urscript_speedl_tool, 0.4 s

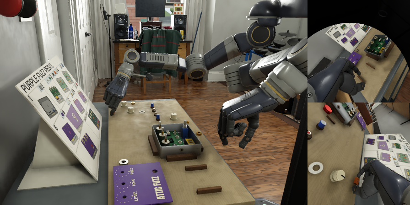R -164 372 923, -36 93 0, -8 -2 -100, 17, tips 15 25 124, 15 69 126, 6 44 74, -10 41 66, -21 39 60. L 191 274 495, -2 100 1, 97 3 -25, 12, tips 15 -28 125, 15 -66 126, 6 -44 74, -10 -40 66, -21 -39 60. Base. Camera 405, 0 34 94, 100 -1 0

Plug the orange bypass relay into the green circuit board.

speedl(in_tool([0.000, 0.000, 0.000, 0.00, 0.00, 0.00]), a=5) # right
rq_move(234) # right
set_thumb([0.000, 0.013, 0.000]) # right
set_index([0.000, -0.021, -0.002]) # right
set_middle([0.000, 0.000, 0.000]) # right
set_ring([0.000, 0.000, 0.000]) # right
set_little([0.000, 0.000, 0.000]) # right
speedl(in_tool([0.000, 0.000, 0.000, 0.00, 0.00, 0.00]), a=5) # left
rq_move(222) # left
set_thumb([0.000, 0.000, 0.000]) # left
set_index([0.000, 0.000, 0.000]) # left
set_middle([0.000, 0.000, 0.000]) # left
set_ring([0.000, 0.000, 0.000]) # left
set_little([0.000, 0.000, 0.000]) # left
set_base([0.000, 0.000, 0.000])
